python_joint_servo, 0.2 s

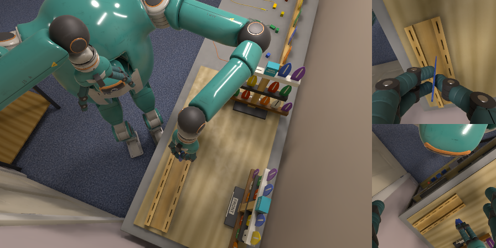R joints 123 45 -60 118 124 -97 4, 263 -15 380, 0 0 -100, -19 98 0, 126, tips 0 -75 146, 12 74 147, -12 74 147. L joints 95 62 -76 108 -85 74 94, 465 124 180, 7 -17 -98, 89 46 -1, 0, tips 0 7 145, 12 -6 147, -12 -7 146. Torso joints 469. Base. Camera 664 57 985, -34 15 -93, 41 91 -1
right.servo_j([2.149, 0.790, -1.049, 2.052, 2.166, -1.689, 0.075])
right.gripper.move(0.126)
right.move_thumb(0.000, -0.075, 0.146)
right.move_index(0.012, 0.074, 0.147)
right.move_middle(-0.012, 0.074, 0.147)
left.servo_j([1.654, 1.075, -1.335, 1.885, -1.481, 1.288, 1.637])
left.gripper.move(0.000)
left.move_thumb(0.000, 0.007, 0.145)
left.move_index(0.012, -0.006, 0.147)
left.move_middle(-0.012, -0.007, 0.146)
torso.move(0.469)
base.move(0.000, 0.000, 0.000)

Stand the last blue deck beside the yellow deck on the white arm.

right.servo_j([2.150, 0.789, -1.050, 2.052, 2.166, -1.690, 0.075])
left.servo_j([1.639, 1.245, -1.275, 1.938, -1.365, 1.351, 1.334])
left.move_thumb(0.000, -0.005, 0.139)
left.move_index(0.012, 0.004, 0.142)
left.move_middle(-0.012, 0.001, 0.143)
